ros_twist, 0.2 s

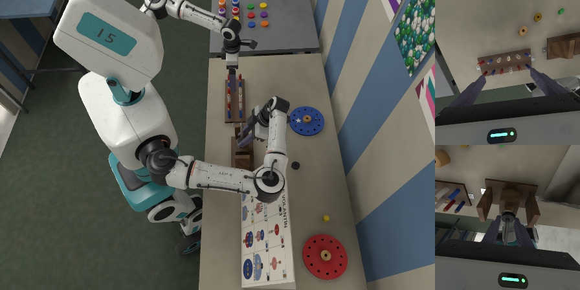R 379 -155 135, -41 28 -87, -56 -83 0, 38. L 510 106 187, -1 0 -100, -56 -83 0, 128. Base. Camera 43 -692 1226, 19 46 -87, 85 -52 -8

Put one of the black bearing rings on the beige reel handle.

right_twist: {linear: {x: 0.000, y: 0.000, z: 0.000}, angular: {x: 0.00, y: 0.00, z: 0.00}}
right_gripper: {position: 0.048}
left_twist: {linear: {x: 0.000, y: 0.000, z: 0.000}, angular: {x: 0.00, y: 0.00, z: 0.00}}
left_gripper: {position: 0.128}
cmd_vel: {linear: {x: 0.000, y: 0.000}, angular: {z: 0.00}}
